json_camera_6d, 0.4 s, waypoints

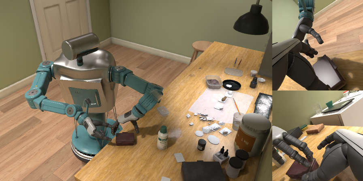R -131 209 1198, 93 30 23, 3 55 -83, 51, tips 16 2 124, 15 91 125, 6 44 74. L -52 205 1205, -1 84 55, 100 -1 2, 96, tips 15 12 123, 21 -104 125, 4 -106 125. Camera 901, 1 -83 -55
{"right": {"position": [-0.131, 0.209, 1.198], "rotation": [0.379, -0.777, -0.503, 0.029, 0.553, -0.833], "gripper": 0.051, "thumb": [0.016, 0.002, 0.124], "index": [0.015, 0.091, 0.125], "middle": [0.006, 0.044, 0.074]}, "left": {"position": [-0.052, 0.205, 1.205], "rotation": [-0.024, -0.549, 0.836, 1.000, -0.006, 0.024], "gripper": 0.096, "thumb": [0.015, 0.012, 0.123], "index": [0.021, -0.104, 0.125], "middle": [0.004, -0.106, 0.125]}}

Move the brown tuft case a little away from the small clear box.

{"right": {"position": [-0.151, 0.199, 1.191], "rotation": [0.379, -0.777, -0.503, 0.031, 0.553, -0.832], "gripper": 0.051, "thumb": [0.016, 0.002, 0.124], "index": [0.015, 0.092, 0.125], "middle": [0.006, 0.044, 0.074]}, "left": {"position": [-0.052, 0.207, 1.206], "rotation": [-0.023, -0.548, 0.836, 1.000, -0.006, 0.024], "gripper": 0.096, "thumb": [0.015, 0.012, 0.123], "index": [0.021, -0.105, 0.124], "middle": [0.004, -0.106, 0.125]}}
